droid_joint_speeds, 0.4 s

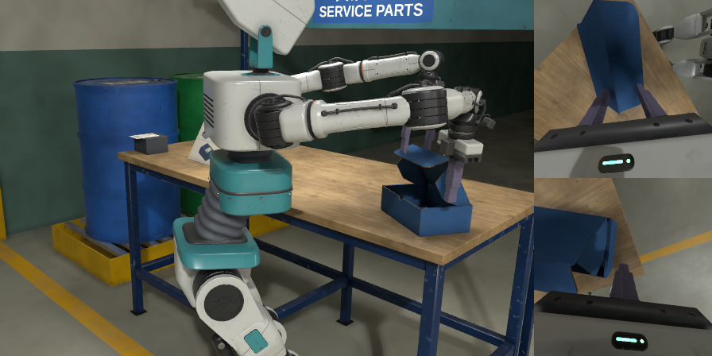R joints 102 35 -102 81 105 -83 44, 538 -183 125, 0 11 -99, 0 -99 -11, 0. L joints 101 1 -86 44 99 -105 -46, 552 40 204, -11 0 -99, -99 1 11, 63. Torso joints 320. Base. Camera -267 -1378 542, 24 93 -26, 97 -25 1

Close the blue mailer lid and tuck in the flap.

[0.00, 0.00, 0.00, 0.00, 0.00, 0.00, 0.00, 0.98, -0.17, 0.33, -0.04, 0.79, -0.22, 0.36, 0.41, 0.53, -0.001, 0.000, 0.000, 0.000]
